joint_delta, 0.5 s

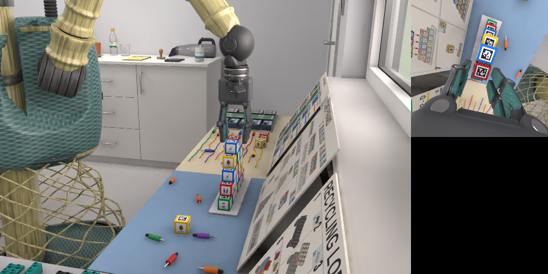R joints 160 15 -43 115 4 -40 -106, 494 -635 861, 0 -1 -100, -85 53 0, 44. Torso joints 432. Base. Camera 111 -1583 1168, 29 91 -29, 95 -30 0

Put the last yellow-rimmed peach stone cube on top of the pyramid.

R529473447485520444440500 B500500500
